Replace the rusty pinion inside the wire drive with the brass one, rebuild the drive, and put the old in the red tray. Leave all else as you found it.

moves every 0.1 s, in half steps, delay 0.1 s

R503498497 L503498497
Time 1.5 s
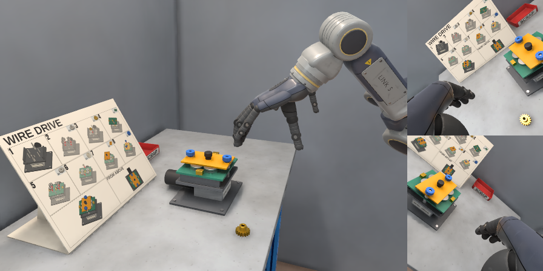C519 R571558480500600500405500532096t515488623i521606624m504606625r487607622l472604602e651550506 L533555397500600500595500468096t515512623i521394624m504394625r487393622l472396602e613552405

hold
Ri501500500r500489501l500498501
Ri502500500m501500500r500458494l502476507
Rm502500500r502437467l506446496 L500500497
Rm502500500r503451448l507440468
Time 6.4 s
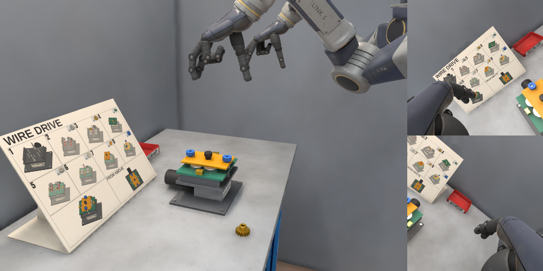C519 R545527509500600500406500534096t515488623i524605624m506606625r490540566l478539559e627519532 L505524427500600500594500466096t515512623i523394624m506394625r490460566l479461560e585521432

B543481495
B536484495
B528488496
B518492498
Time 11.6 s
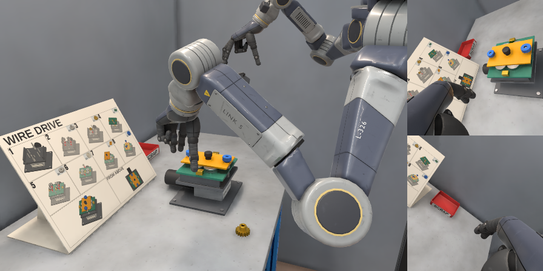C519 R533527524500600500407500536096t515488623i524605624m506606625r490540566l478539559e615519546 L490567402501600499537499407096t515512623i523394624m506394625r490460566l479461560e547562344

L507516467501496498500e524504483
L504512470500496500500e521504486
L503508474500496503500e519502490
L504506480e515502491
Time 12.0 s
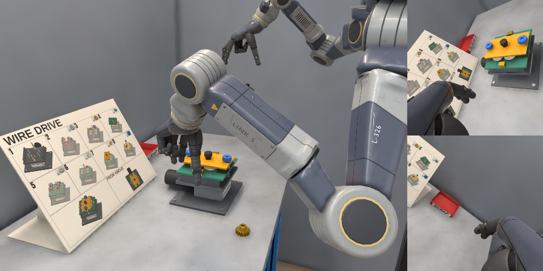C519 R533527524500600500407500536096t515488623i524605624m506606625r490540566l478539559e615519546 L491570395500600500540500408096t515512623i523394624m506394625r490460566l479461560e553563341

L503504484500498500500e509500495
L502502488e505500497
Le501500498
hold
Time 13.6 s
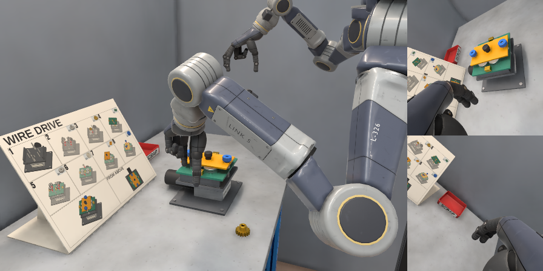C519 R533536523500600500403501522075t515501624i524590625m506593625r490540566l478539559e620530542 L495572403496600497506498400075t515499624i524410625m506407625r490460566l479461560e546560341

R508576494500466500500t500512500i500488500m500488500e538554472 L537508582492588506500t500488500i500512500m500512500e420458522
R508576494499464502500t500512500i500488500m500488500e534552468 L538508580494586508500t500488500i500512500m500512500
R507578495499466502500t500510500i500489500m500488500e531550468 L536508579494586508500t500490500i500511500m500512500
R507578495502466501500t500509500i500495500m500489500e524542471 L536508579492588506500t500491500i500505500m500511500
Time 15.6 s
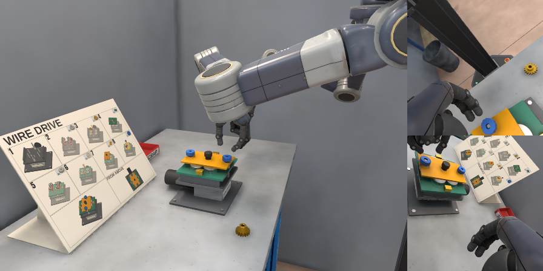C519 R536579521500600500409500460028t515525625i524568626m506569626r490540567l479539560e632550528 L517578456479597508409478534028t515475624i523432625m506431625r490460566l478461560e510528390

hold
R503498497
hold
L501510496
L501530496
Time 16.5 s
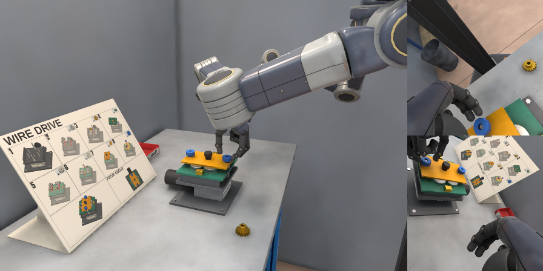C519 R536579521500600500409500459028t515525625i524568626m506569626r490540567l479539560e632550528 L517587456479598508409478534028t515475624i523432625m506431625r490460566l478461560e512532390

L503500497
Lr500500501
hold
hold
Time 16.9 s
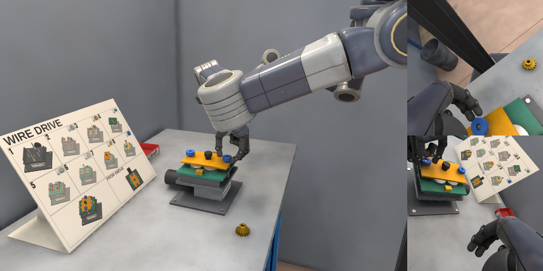C519 R536579521500600500409500459028t515525625i524568626m506569626r490540567l479539560e632550528 L517587456479597508409478534028t515475624i523432625m506431625r490460566l478461559e512532389

hold
L501498496
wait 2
L500500497
hold
Lt500495500i500503500m500503500
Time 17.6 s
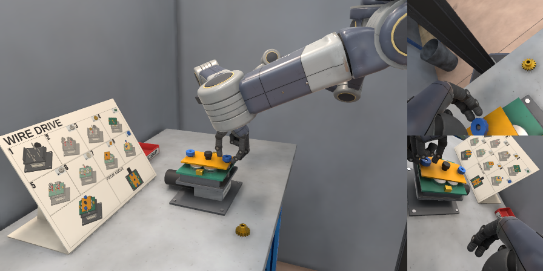C519 R536579521500600500409500459028t515525625i524568626m506569626r490540567l479539560e632550528 L517587455479597508409478534028t515475624i523432625m506431625r490460566l478461559e512532389

Lm500504500
Lt500495500i500504500m500504500
Lt500500499i500504500m500504500
Lm500499500
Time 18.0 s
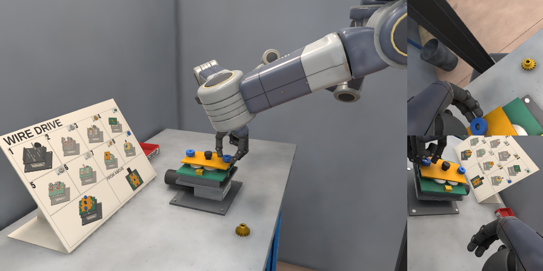C519 R536579521500600500409500459028t515525625i524568626m506569626r490540567l479539560e632550528 L517587455479597508409478534023t515474624i524436625m506435626r490460566l478461559e512532389

L501500498t500493499i500501500m500502499r500500499
Lt501484497i499504499m500506498r500500497l501500498
Lt502478494i499507498m500509497
L501500498500492500500t501482495m500508497r500500497l501499497
L503500500502452501500t501481494i499508497m500509496r500500497
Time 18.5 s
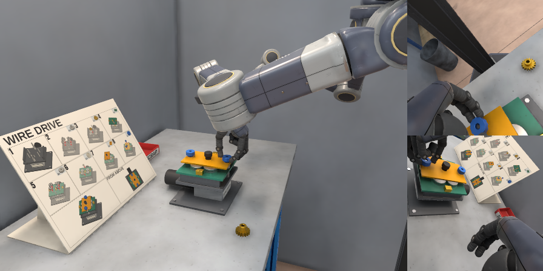C519 R536579521500600500409500459028t515525625i524568626m506569626r490540567l479539560e632550528 L517587455479597508408478534020t516470624i524436625m506435625r490460564l479461557e512532389

L503500503502408501500t501479493i499509497m500510496r500500497l501500498e504524457
L500500503500388500500t502478492i498509497m499511496r500500497l500500498
L500500503500384500500r500500497l500500498
L497500503502382501500l500500498e517536441
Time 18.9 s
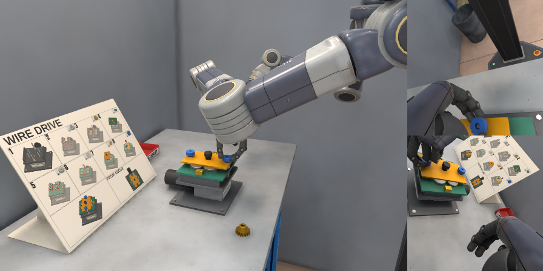C519 R536579521500600500409500459028t515525625i524568626m506569626r490540567l479539560e632550528 L517587455479597490412477458019t515470624i523436625m506435625r490460560l479460554e514539378

L496500505502382501500t502479493r500499498l500499498
L495500503502384501500
L493500502502384501500
L493502499502382501500i499510497r500499498l500499499e527532476
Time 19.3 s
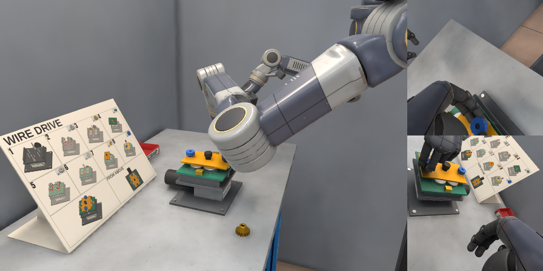C519 R536579521500600500409500459028t515525625i524568626m506569626r490540567l479539560e632550528 L517587456492597478467477409019t516470624i523436625m506435625r490459558l478459552e519547368

L491502498502382501500
L491500498500384500500
L491500495499382502500t500479493r499498499
L492502494499382502500e521524538
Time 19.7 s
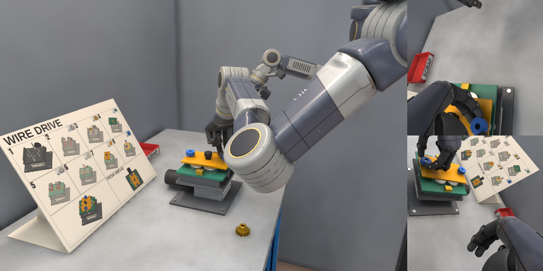C519 R536579521500600500409500460028t515525625i524568626m506569626r490540567l479539560e632550528 L517587456513597481550477416019t516470624i524437625m506436625r490459556l478458551e525554369

L492502494499382502500e516518550
L494500492499382502500e516516560
L495502491499386502500e516512562
L496502489496408502500
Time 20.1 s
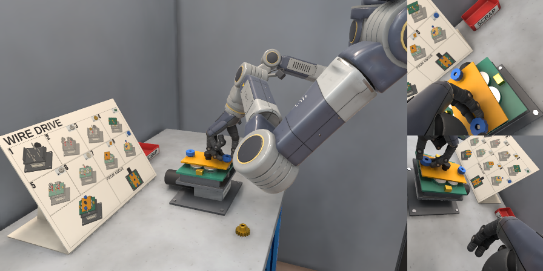C519 R536579521500600500409500460028t515525625i524568626m506569626r490540567l479539560e632550528 L517587456523597501597477496019t515471624i524438625m505436625r490457556l478458551e529558381

L498500490496430502500
L499500492497438500500e492486532
L501500493498438499500t502477492i499507497m500509496e445442520
L502502491498430499500e420408520
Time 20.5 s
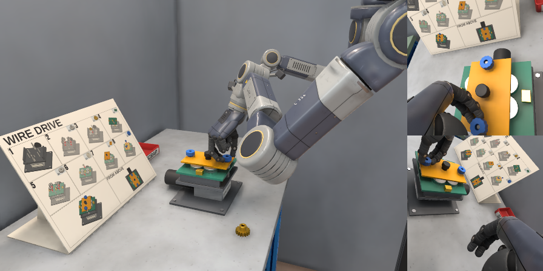C519 R536579521500600500409500459028t515525625i524568626m506569626r490540567l479539560e632550528 L517587456521597510589477538019t514471624i524438625m505436625r490457556l478458551e526553388

L502502488497420500500e433408525
L500500490497428500500e461434525
L502500491497460500500e485468516
L501500493498488499500
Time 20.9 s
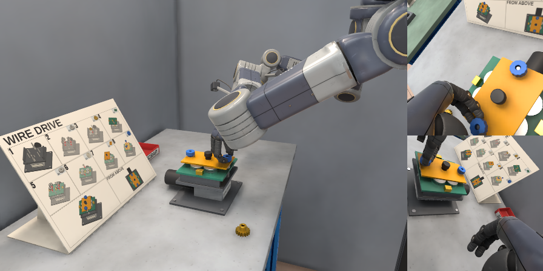C519 R536579521500600500409500460028t515525625i524568626m506569626r490540567l479539560e632550528 L516587456513597519559477578019t514471624i524438624m506436625r490457556l478458551e516539392

hold
hold
Lt502486496i499504499m500506498
Lt500498500i500501500m500501500e493488499
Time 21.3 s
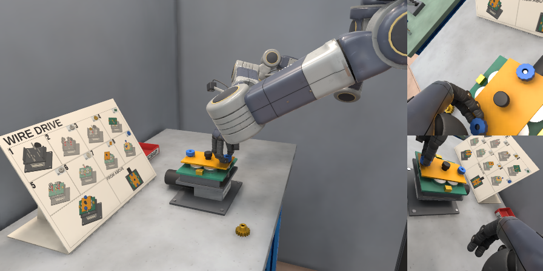C519 R536579521500600500409500459028t515525625i524568626m506569626r490540567l479539560e632550528 L516587456513597519557477579019t514471624i524438624m506436625r490457556l478458551e516539392

Lt500501500i500499500m500499500
L501500496499508502500t500502500i500497500m500497500e487476500
L500498497500550500500e472450487
L498498499498594499500m500499500e467444468
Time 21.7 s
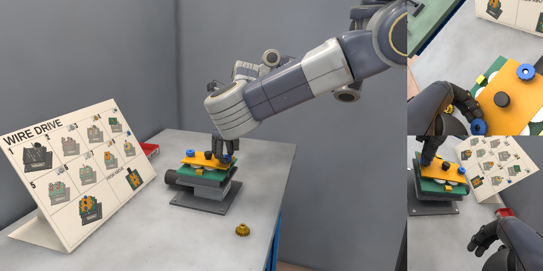C519 R536579521500600500409500459028t515525625i524568626m506569626r490540567l479539560e632550528 L516587456514597518563478575025t515475625i524436624m506434625r490457556l478458551e512532391

L498498499497612500500i500501500
L499496502500616500500i500501500e479460450
L500496503500616500500t499499499
L503498503500616500500
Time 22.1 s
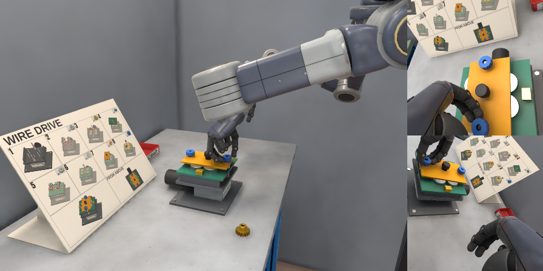C519 R536579521500600500409500459028t515525625i524568626m506569626r490540567l479539560e632550528 L516587456523597500597477503026t515475625i524436624m506433625r490457556l478458551e507523380

L505498504501618498500
L505498504501616498500e494472444
L505498504503608500500m500497501
L503500503502600501500i500502499m500497500
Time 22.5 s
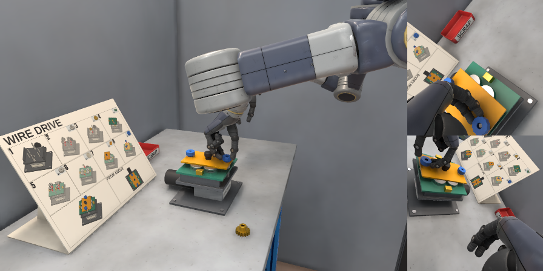C519 R536578520500600500409500459028t515525625i524568626m506569626r490540567l479539560e632550528 L517587456515597482564477427025t514474624i524434625m506434624r490457556l478458551e506518369

L504500501500596500500m500499500e497480485
L507498498500592500500
L505496497501590498500
L505498497501592498500
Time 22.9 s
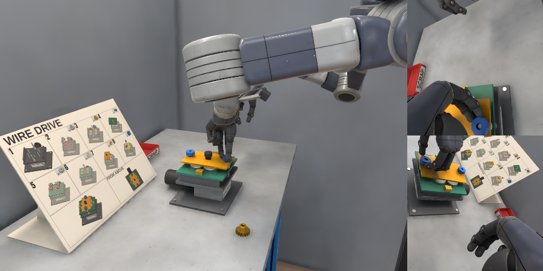C519 R536579521500600500409500460028t515525625i524568626m506569626r490540567l479539560e632550528 L517587456497597477491477403025t514474624i524435624m506433625r490457556l478458551e506515367

L505500497500594500500i499502500e501514521
L504500495500598500500
L504500495500604500500e500512547
L505502494500610500500
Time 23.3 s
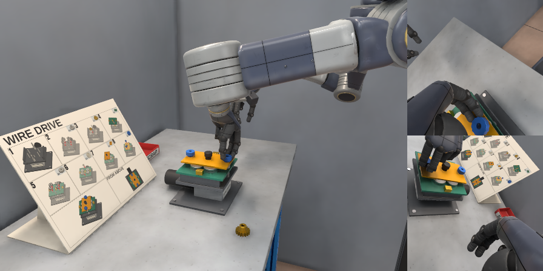C519 R536579521500600500409500460028t515525625i524568626m506569626r490540567l479539560e632550528 L517587456485597483435477428025t514474624i524435624m506433625r490457556l478458551e506518373

L504500493500614500500e501498565
L502500491500616500500i500503499e503490569
L501500493500618500500e506484569
L501500496500596500500
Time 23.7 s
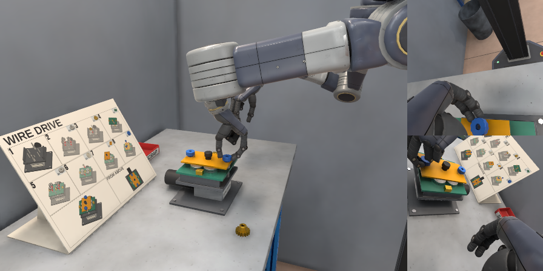C519 R536579521500600500409500459028t515525625i524568626m506569626r490540567l479539560e632550528 L517587456478597501403478503025t514474624i524436624m506433625r490457556l478458551e507516387

L500500497500548500500t501500501
Li500501500
hold
Lt500499500
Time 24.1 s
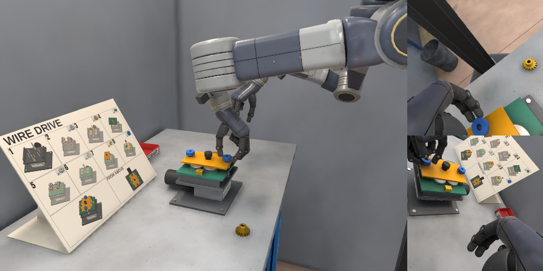C519 R536579521500600500409500460028t515525625i524568626m506569626r490540567l479539560e632550528 L518587456479598508409478535025t514475625i524436624m506433625r490457556l478458551e507516390

hold
Lt501495500i500497501m501502501r500503510l501503508
Lt501494500m501504501
Lt501499500i500497501m500504500
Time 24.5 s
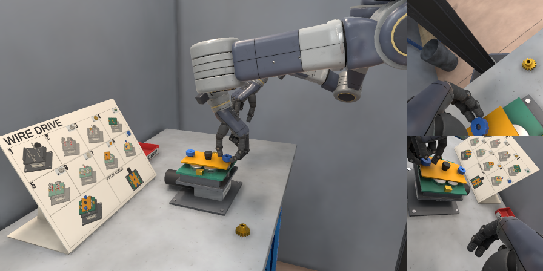C519 R536579521500600500409500459028t515525625i524568626m506569626r490540567l479539560e632550528 L517587456479597508409478534024t515473625i524433625m506434626r490460564l479461558e507516391

Lt500495499i500501500m500502499
Lt501486496i499506499m500505497r500499499l500499499
Lt501481494i499508498m500507497r500500497l501500497
L503500497500496500500t501485496i499505499m500506498l501500497
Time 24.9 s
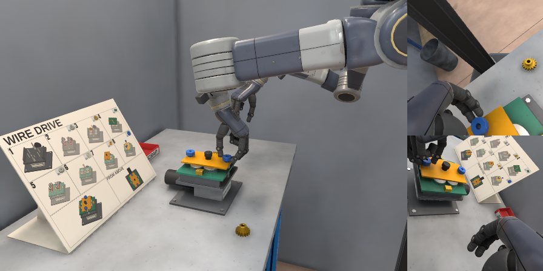C519 R536579521500600500409500460028t515525625i524568626m506569626r490540567l479539560e632550528 L517587456479597508409478534021t515471625i524435625m506435625r490460565l479461558e507516391

L503500500502456501500t501484495i499506498m499507497r500500497l501500497
L504498501502410501500t502482494i499507498m499508497r500500497e494512454
L503498503500388500500t502479493i499508497m500509496l500500498
L500500503500384500500t502482494i499507498m500507497r500499497l500500498e497508438
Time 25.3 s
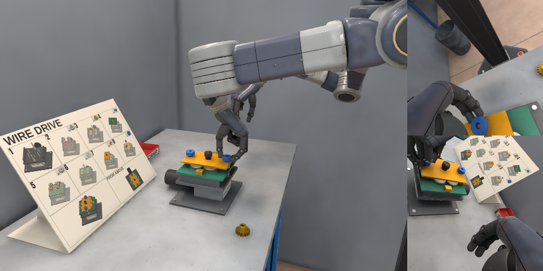C519 R536579521500600500409500459028t515525625i524568626m506569626r490540567l479539560e632550528 L517587456477597498403477491020t514470624i524435625m506436624r490460561l479461555e506518382

L500498503502386501500t503480493i498508497m500508497l500499498
L500498503502388501500t503478492i498509497m500509497r500499497l500499498e499492445
L499500502503394500500r500499498l500499498
L499498502503402500500i498509498r500499498e498480467
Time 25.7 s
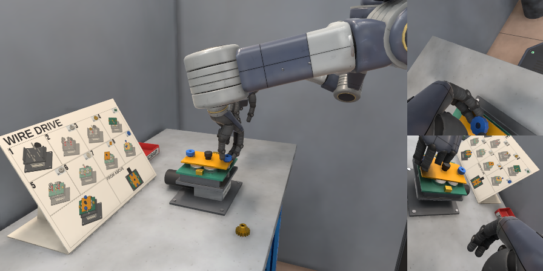C519 R536578521500600500409500459028t515525625i524568626m506569626r490540567l479539560e632550528 L517587456486597481444477421019t514470624i524435624m506436624r490459558l478460552e506517370

L499498502500406500500r500499499l500499499e499488479
L499500502500408500500
L497500500500410500500
L497498500500408500500
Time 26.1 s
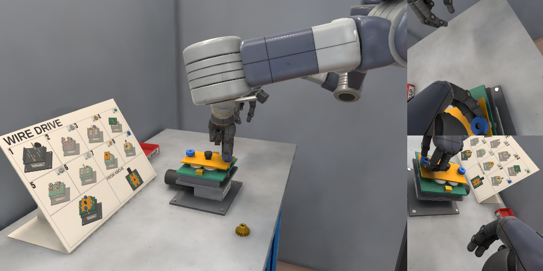C519 R536579521500600500409500459028t515525625i524568626m506569626r490540567l479539560e632550528 L517587456504597478517477404020t514470624i524435625m506436624r490458556l478459551e506516366

L497500497500404500500
L497500497500400500500e503524528
L497500497499392502500
R501498498 L495500496499384502500e506532556
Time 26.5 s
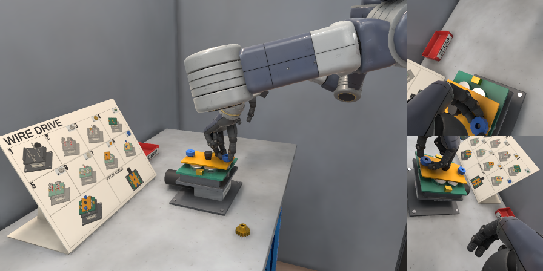C519 R536579521500600500409500460028t515525625i524568626m506569626r490540567l479539560e632550528 L517587456518597487579478442019t513470624i524435625m506436625r490458556l478459551e507521371

L497500495499382502500t505477493r500499499
L497500495497382500500e515536567
L498500493498380499500
L501500493498380499500e520530560
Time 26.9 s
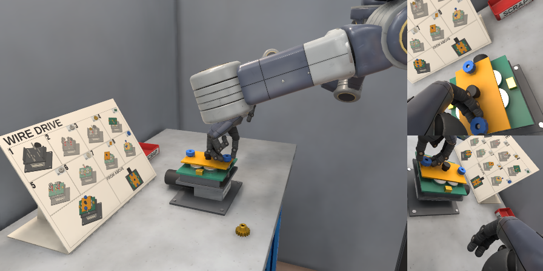C519 R536578521500600500409500459028t515525625i524568626m506569626r490540567l479539560e632550528 L517587456522597507594477525020t513471624i523436625m506436625r490457556l478459551e510529384

L501500493497382500500e519522556
L502500494497402500500
L502500494498446499500t507477492
hold
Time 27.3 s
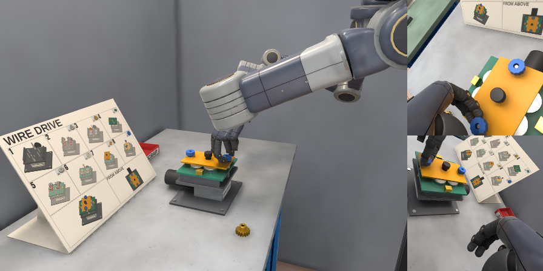C519 R536579521500600500409500460028t515525625i524568626m506569626r490540567l479539560e632550528 L517587456513597519560477577019t513470624i523435625m506436625r490457556l478459551e513534392

hold
hold
Lt503486496i499506498m500505498
Lt500498500i500501500m500501500
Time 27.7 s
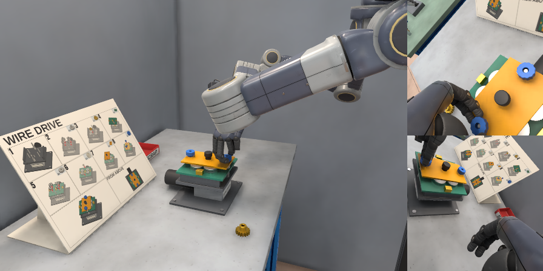C519 R536579521500600500409500459028t515525625i524568626m506569626r490540567l479539560e632550528 L517587456513597519557477579022t513472625i524434625m506435625r490457556l478459551e514534392

Lt500501500i500499500m500499500
L500500497498508499500t500502500i500498500m500498500
L498500499498548499500t500502500i500497500m500497500e487478487
L497498500498592499500
L497496500499612502500i499500500e475460454
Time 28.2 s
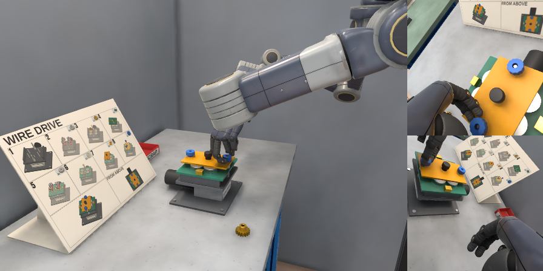C519 R536579521500600500409500459028t515525625i524568626m506569626r490540567l479539560e632550528 L516587456519597513581477553027t514474625i524432625m506433625r490457556l478459551e511530389

L500498500499616502500i500502500
L503498500500618500500t500499499e480458442
L503498503500618500500m500501500
L502498501500616500500e490466443
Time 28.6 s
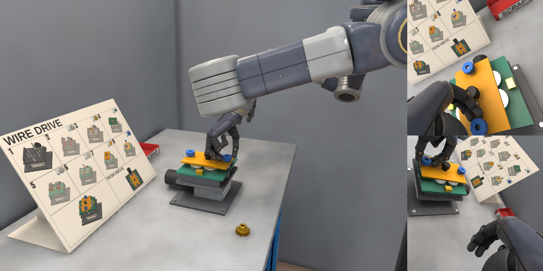C519 R536579521500600500409500460028t515525625i524568626m506569626r490540567l479539560e632550528 L517587456520597490589478460025t514475624i524434625m506435624r490457556l478459551e507522377

L503498500500614500500
L503500503500608500500m501497500e495464462
L505500504498600499500e493458477
L504498501501594498500m500499500
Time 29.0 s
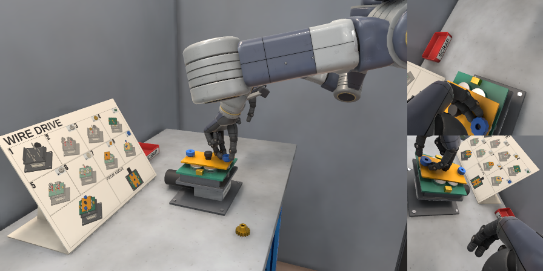C519 R536579521500600500409500459028t515525625i524568626m506569626r490540567l479539560e632550528 L517587456509597479541477412026t514475624i524433625m507433624r490457556l478459551e505513369

L504498498501592498500
L504498498501590498500e500502503
L504498498500590500500
L505498497500592500500t500501500i500499500r500501502l500501501
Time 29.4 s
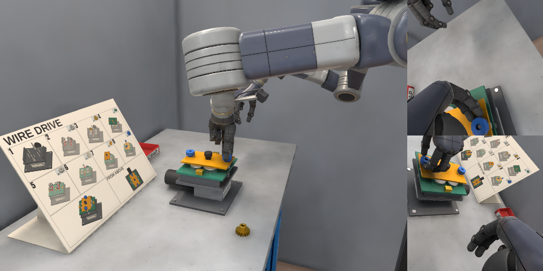C519 R536579521500600500409500460028t515525625i524568626m506569626r490540567l479539560e632550528 L517587456493597478475477406026t514474624i524433625m506433625r490457556l478459551e505513368

L505500497500598500500e502520530
L507500495500606500500t501501500r500502503l501502502
L505500494500612500500r500503503l501501505e501510555
L504500493500614500500t501500500i500499500r500501505e502502564
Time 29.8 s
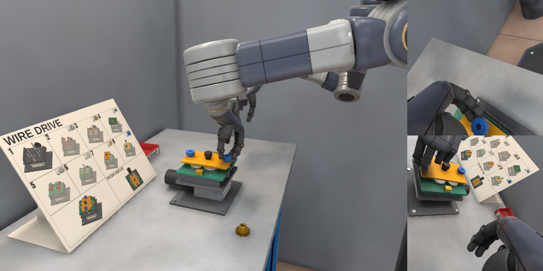C519 R536579521500600500409500460028t515525625i524568626m506569626r490540567l479539560e632550528 L517587456480597489415477452028t514475624i524433625m506433625r490460559l479461554e505517377

L502500494500616500500r500500505l500500503e506498569
L501500493500618500500r500500503l500500502
L501500493500594500500m500499500r500500502l500500502e507490555
L501500496500548500500r500500502
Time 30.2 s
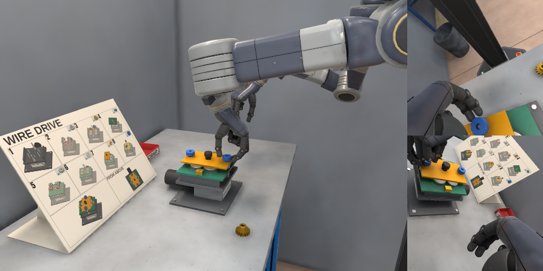C519 R536579521500600500409500459028t515525625i524568626m506569626r490540567l479539560e632550528 L517587456479597508408478533028t515475624i524432625m506432625r490460564l478461558e507516390

Ll500500502
hold
hold
L501500498499500502500t500496500i500504500m500504500r500500501l501500500
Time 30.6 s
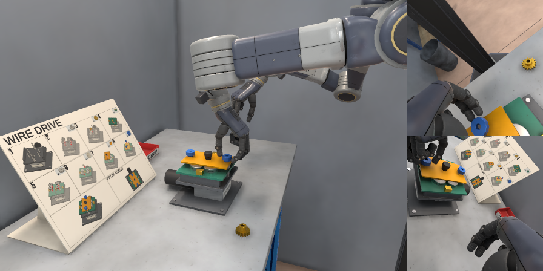C519 R536579521500600500409500459028t515525625i524568626m506569626r490540567l479539560e632550528 L517587456479597508409477535028t515475624i524432625m506432625r490460566l478461560e507515391

L501500498
Lt500501500i500504500
Li500499500m500504501
Li500499500
L500500497500490500500t500499500i500501500m500499500
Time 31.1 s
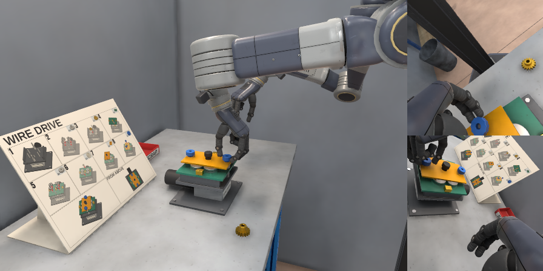C519 R536579521500600500409500460028t515525625i524568626m506569626r490540567l479539560e632550528 L517587456479597508409477535025t515476624i524434625m506437626r490460566l479461559e507515391

L501500498500450500500t501492499i499505499m500502498r500499499l500500499e496506473
L500500500502408501500t501489498i499506499m500504498r500500497l500500497
L500498503502388501500t501489498m500505498e494510438
L500498503503384500500t501488497i499506499m500506498r500500497l501500497
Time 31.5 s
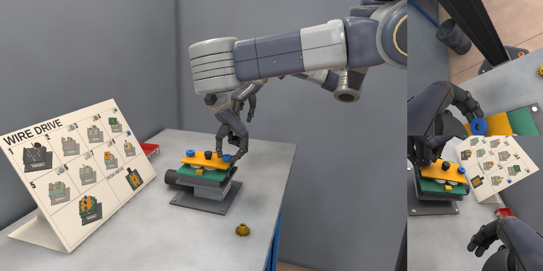C519 R536579521500600500409500460028t515525625i524568626m506569626r490540567l479539560e632550528 L517587456477597497403477489022t515473624i524436625m506436625r490460564l479461558e506517382

L499498502503386500500t501486496i499507498m499508497r500500497e497496438
L497498503500388500500t502485496r500500497l500500498
L496498502500396500500t502483495i499508497m499509496r500500497l500500498e499484460
L497498500502406501500t502485496r500500497l500500498
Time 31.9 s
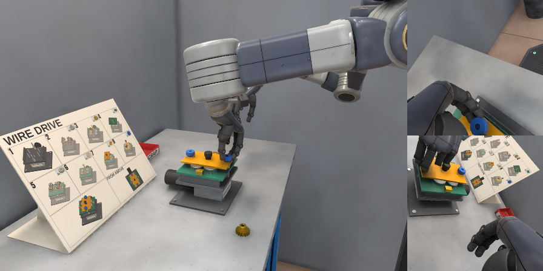C519 R536579521500600500409500460028t515525625i524568626m506569626r490540567l479539560e632550528 L517587456487597481445477420021t515472624i524437625m506436625r491460561l479460555e505515370

L496498499502410501500t501487496i499506498m500507497l500499498
L496498499500410500500r499499498l500499498
L497498497500408500500m500507498
L497498497502408501500
